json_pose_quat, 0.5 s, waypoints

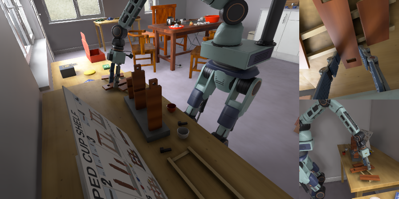R 558 -329 40, 31 2 -95, -6 100 0, 52. Base. Camera 824 525 459, -43 -73 -54, -84 54 -5
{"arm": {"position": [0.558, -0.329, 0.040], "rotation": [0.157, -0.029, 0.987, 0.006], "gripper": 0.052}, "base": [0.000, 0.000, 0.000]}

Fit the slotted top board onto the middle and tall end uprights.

{"arm": {"position": [0.562, -0.309, 0.111], "rotation": [0.153, -0.062, 0.986, 0.007], "gripper": 0.042}}
